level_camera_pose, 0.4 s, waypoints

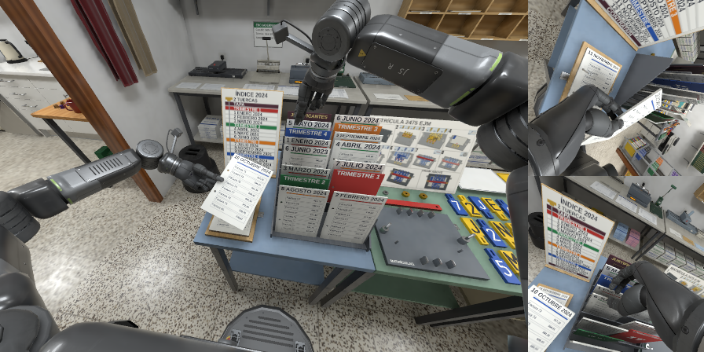R 98 236 466, -21 97 -7, 27 13 95, 13, tips 15 33 125, 24 61 125, 6 61 126, -10 40 66, -21 39 59. L -138 417 394, 92 -1 -38, -17 -90 -39, 0, tips 14 -38 124, 23 -53 126, 5 -51 125, -10 -43 56, -22 -42 51. Base. Head 8 45. Camera 600, 0 71 70, 100 0 0
R525559366479597493527513595013t500500500i500500500m500500500r500500500l500500500 L465604348592499462483410461000t500500500i500500500m500500500r500500500l500500500 B500500500 E500500

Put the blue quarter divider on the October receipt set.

R536564380504595530515470594013i500501500 L457622353598491483491400499000t501483494i499507497m500506497
